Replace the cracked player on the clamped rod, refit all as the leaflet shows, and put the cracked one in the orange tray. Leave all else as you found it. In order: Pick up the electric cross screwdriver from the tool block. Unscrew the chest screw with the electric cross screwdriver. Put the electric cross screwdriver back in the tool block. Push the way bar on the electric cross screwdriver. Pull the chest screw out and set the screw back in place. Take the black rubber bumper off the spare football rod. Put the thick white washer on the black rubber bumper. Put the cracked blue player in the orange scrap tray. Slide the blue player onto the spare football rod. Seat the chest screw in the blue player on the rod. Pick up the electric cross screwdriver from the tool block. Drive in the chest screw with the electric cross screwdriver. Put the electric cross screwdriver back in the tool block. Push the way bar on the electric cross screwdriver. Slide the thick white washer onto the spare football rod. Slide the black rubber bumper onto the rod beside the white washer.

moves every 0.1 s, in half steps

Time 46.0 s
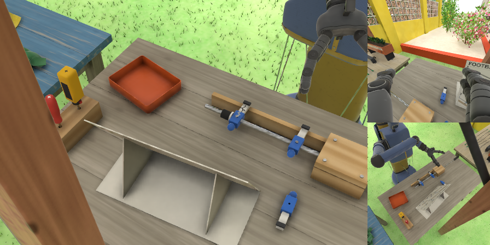C550 R583663420498542409401511508152t500408677i515590678m485590678e491617550

R503498500
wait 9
R504494499
R504486499e496494501
R504474502e496480501
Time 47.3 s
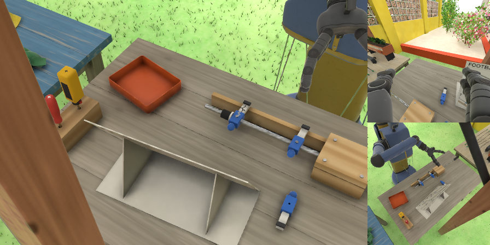C550 R583661420498542409401511508152t500408677i515590678m485590678e491616550

R504462502e496470501
R504454502e496466501
R503448500e497462502
R503452500e496464501
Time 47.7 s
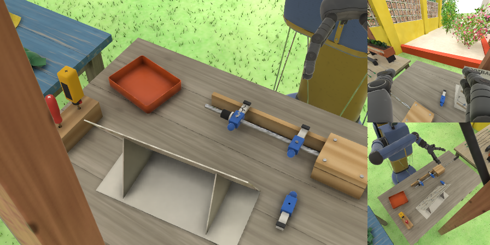C550 R583651420497542409401511508152t500408677i515590678m485590678e492607550

R504456499e496464501
R504458499e496464501
R504458499e496466501
R503460500e494468499
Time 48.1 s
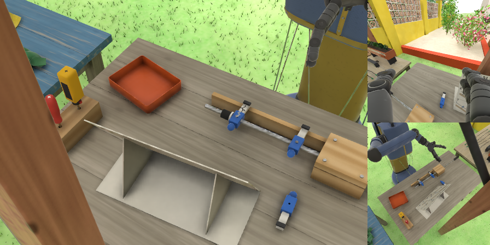C550 R583642420498542409401511508152t500408677i515590678m485590678e492598550

R504458502e494466499
R504456502e496464501
R504456499e496464501
R504458499e496466501
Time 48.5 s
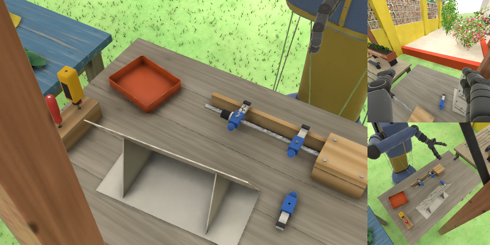C550 R583632420498542409401511508152t500408677i515590678m485590678e492589550

R503460500e494468499
R503458500e494466499
R504456502e496464501
R506460501e496466501
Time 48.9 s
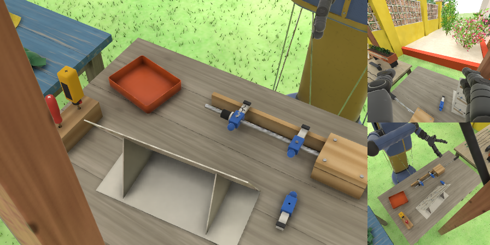C550 R583623420498542409401511508152t500408677i515590678m485590678e492580550

R504472499e493474498
R504484499e493486498
R503494500
hold
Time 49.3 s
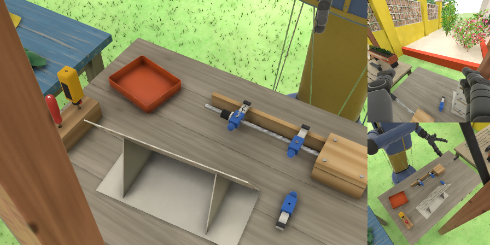C550 R583621420498542409401511508152t500408677i515590678m485590678e491575550

hold
hold
hold
R480506507503506488500t500507500i500493500m500493500
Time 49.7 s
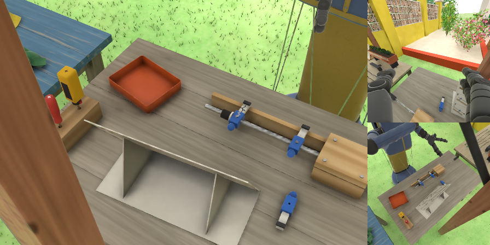C550 R583621420498542409401512508152t500408677i515590678m485590678e491575550

R454516515506514475500t500512500i500488500m500488500
R430524521507520467500t500511500i500489500m500489500
R417528523508524458500t500509499i500490499m500490499
R411532525509528456500t500507499i500490499m500490499
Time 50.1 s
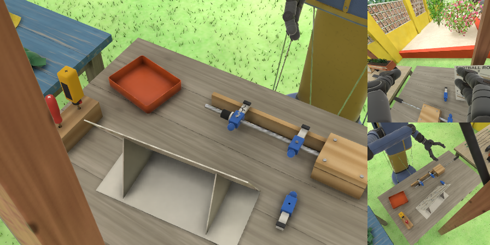C550 R565627424496549413411539526129t500423677i515574678m485574678e481583558

R411532525510530457500t500506500i500489500m500489500
R414532525510530457500t500506500i500488500m500488500e453544554
R411532525510532457500t500507500i500488500m500488500e452544556
R409530526510534457500t500508500i500488500m500488500e457544553
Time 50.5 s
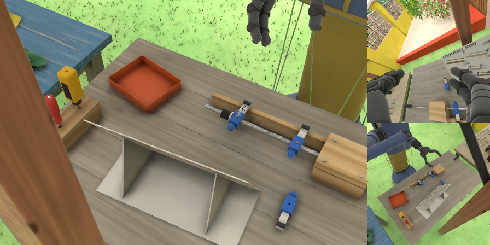C550 R544635430494557418438562548106t500431677i515560678m485560678e470593569

R408532525508534458500t500508500i500488500m500488500e462544552
R408534525508534461500t500509500i500488499m500488499
R409534526510536460500t500509500i500495500m500495500
R409530526508538461500t500509500i500495499m500495499
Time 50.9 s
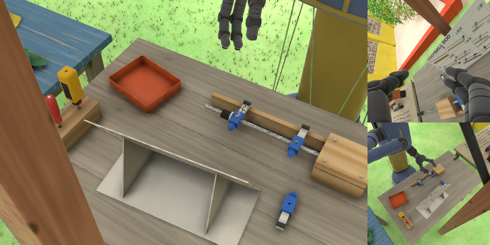C550 R523644436492565424476572565084t500442677i515548678m485548678e462602580

R411530525508538464500t500509500
R411532525508538464500t500510498
R408532525508540464500t500504500i500494499m500494499e480532543
R408534528509540466500t500502501i500499500m500499500e483526541
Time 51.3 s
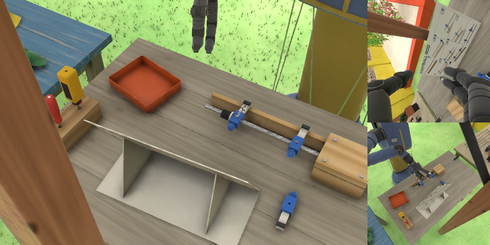C550 R501652441490572431517569570070t500451676i515544676m485544676e457610589

R409530526507542467500t500502500i500501500m500501500e485528534
R408530525507544467500t500502499e486532531
R411534525506544468500e489526528
R410532524505544471500e493506530
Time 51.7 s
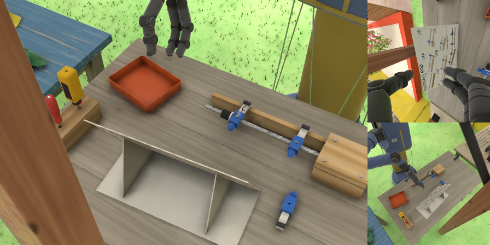C550 R480660447488578439556556561070t500453676i515545677m485545677e454615596

R409532526505544471500e498492527
R409530526507546472500e496504521
R409530526507546472500e495512514
R408532525505546474500e500494513
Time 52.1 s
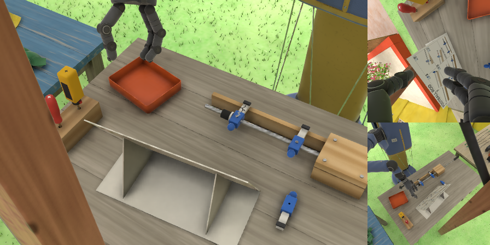C550 R459668453487584448585537538070t500453676i515545677m485545677e453615601

R408532525506548475500e500494510
R409532526505550476500e501494504
R409532526506550478500e504484499
R408530528504550479500e506476495
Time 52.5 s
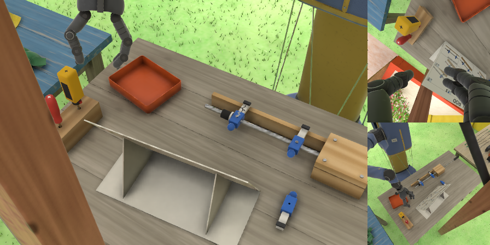C550 R437676458485589457598518504070t500453676i515545677m485545677e454612603

R409530526505550481500e505488486
R411530525504550482500e504492479
R414534523503550485500e506492475
R423526521503544488500e504502469
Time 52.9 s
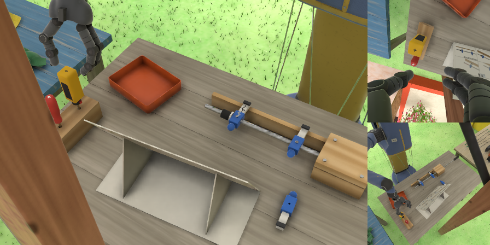C550 R416684464484592466594504467070t500453676i515545677m485545677e455608600

R438518517503536490500e501512469
R458512512502526493500e502510476
R476508508502516496500e504500482
R486504505502510499500e506492488
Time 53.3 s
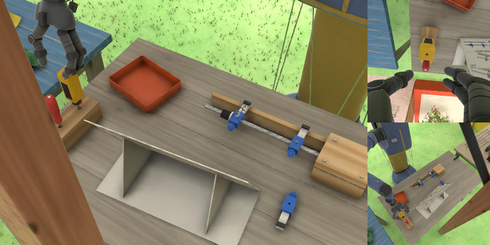C550 R407687466484594470587500451070t500453676i515545677m485545677e456608596

R495498504501506502500e504492489
R500496500e503498490
hold
R503498500
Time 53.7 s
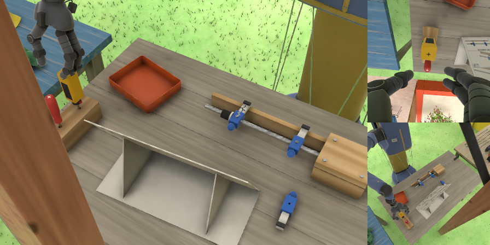C550 R406688466482594471586500450070t500453676i515545677m485545677e457606595

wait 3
R506494501
R508492501
hold
hold
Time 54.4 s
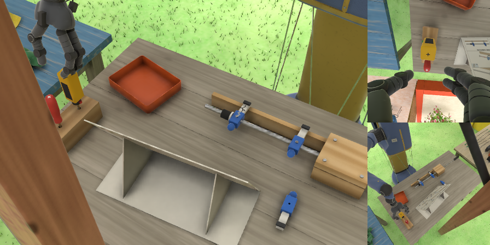C550 R407687467482594471586500450070t500453676i515545677m485545677e457606595

hold
R511510517500502500500
R520524533499504498500
R520536535499504498500
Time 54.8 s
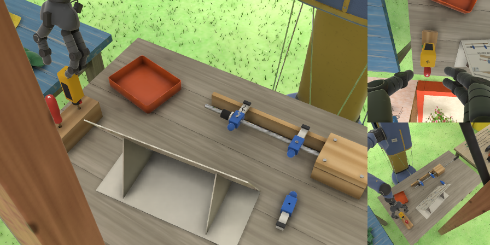C550 R409691471482594470585500448070t500453676i515545677m485545677e455608600

R514544525500504500500
R508548511
R504544502
R503532500
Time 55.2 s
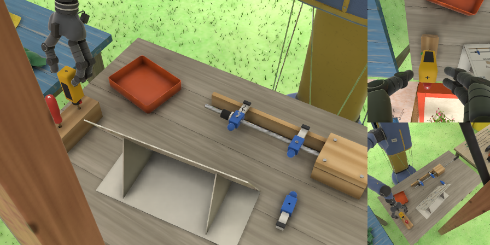C550 R410702473482594471585500447070t500453676i515545677m485545677e453614603

R504520502e498510497
R504510502
R506502501
R504500499
